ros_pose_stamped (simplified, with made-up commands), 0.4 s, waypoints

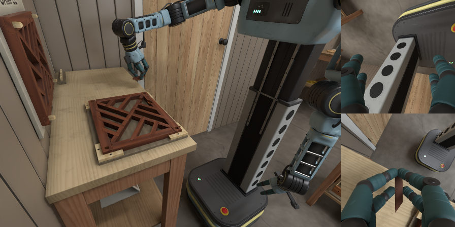R 446 -363 944, -35 -12 -93, -47 88 6, 0, tips 19 -7 130, 19 6 130, -19 14 131, -19 -12 131. L 26 232 562, -51 -32 -80, 84 -37 -39, 112, tips 19 66 131, 19 -66 131, -19 -66 131, -19 66 131. Base. Camera 720 405 1220, -44 -73 -52, -88 48 6
right_pose: {position: {x: 0.4459, y: -0.3626, z: 0.9439}, orientation: {x: 0.242, y: -0.952, z: 0.016, w: 0.187}}
right_gripper: {position: 0.0000}
right_thumb: {thumb_x: 0.0189, thumb_y: -0.0073, thumb_z: 0.1304}
right_index: {index_x: 0.0186, index_y: 0.0059, index_z: 0.1303}
right_middle: {middle_x: -0.0186, middle_y: 0.0142, middle_z: 0.1308}
right_ring: {ring_x: -0.0186, ring_y: -0.0124, ring_z: 0.1308}
left_pose: {position: {x: 0.0259, y: 0.2322, z: 0.5621}, orientation: {x: -0.765, y: -0.561, z: 0.314, w: 0.024}}
left_gripper: {position: 0.1117}
left_thumb: {thumb_x: 0.0186, thumb_y: 0.0660, thumb_z: 0.1311}
left_index: {index_x: 0.0186, index_y: -0.0661, index_z: 0.1310}
left_middle: {middle_x: -0.0186, middle_y: -0.0661, middle_z: 0.1310}
left_ring: {ring_x: -0.0186, ring_y: 0.0660, ring_z: 0.1311}
base: {forward: 0.0000, left: 0.0000, turn_left: 0.000}

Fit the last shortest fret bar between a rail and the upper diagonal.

right_pose: {position: {x: 0.4731, y: -0.2858, z: 0.9471}, orientation: {x: 0.595, y: -0.781, z: 0.096, w: 0.162}}
right_thumb: {thumb_x: 0.0189, thumb_y: -0.0056, thumb_z: 0.1297}
right_index: {index_x: 0.0186, index_y: 0.0027, index_z: 0.1288}
right_middle: {middle_x: -0.0186, middle_y: 0.0095, middle_z: 0.1291}
right_ring: {ring_x: -0.0186, ring_y: -0.0069, ring_z: 0.1290}
left_pose: {position: {x: 0.0258, y: 0.2322, z: 0.5621}, orientation: {x: -0.764, y: -0.564, z: 0.313, w: 0.022}}
left_thumb: {thumb_x: 0.0186, thumb_y: 0.0661, thumb_z: 0.1310}
left_ring: {ring_x: -0.0186, ring_y: 0.0661, ring_z: 0.1310}
base: {forward: 0.0000, left: -0.0003, turn_left: 0.000}
